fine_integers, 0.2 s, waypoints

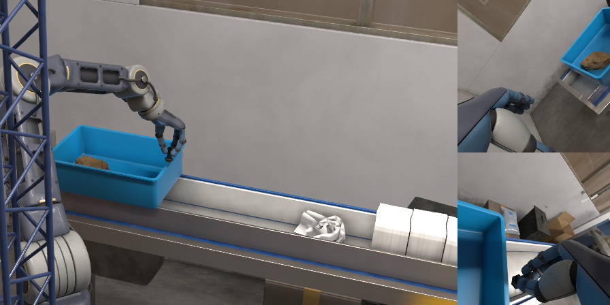R 756 -158 205, 0 0 -100, 65 -76 1, 4, tips 13 30 104, 18 46 106, 3 46 105, -11 40 102. L 578 310 378, 0 0 -100, -100 0 0, 81, tips 13 10 103, 18 -89 104, 3 -89 105, -11 -90 102. Camera -878 -747 960, 89 24 -40, 28 -96 6
75648,-15814,20524,29447,10796,24,361,1331,2976,10413,1837,4627,10565,282,4569,10497,-1073,3986,10224,57810,31016,37819,22201,-22207,-28,8060,1260,1028,10332,1775,-8899,10427,337,-8948,10526,-1057,-9014,10209

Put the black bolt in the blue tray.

75912,-10626,20925,29458,10809,2,0,1531,4077,10113,1665,3823,10265,318,4250,10346,-1073,3980,10224,57806,31019,37818,22208,-22218,-12,8060,1260,1028,10332,1775,-8899,10427,337,-8948,10526,-1057,-9014,10208
